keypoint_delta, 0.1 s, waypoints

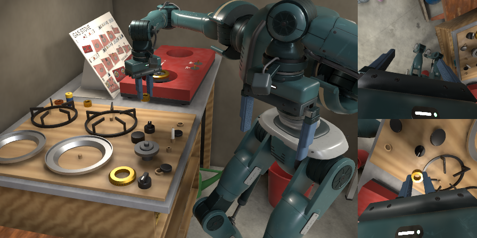R -111 459 1005, 1 100 -1, -77 0 -63, 27. L 168 317 507, 0 100 0, -64 0 77, 110. Base. Camera 586, 0 48 88, 100 0 0

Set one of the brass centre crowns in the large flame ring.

R491486553479500485520500519 L500501500501500501500499500
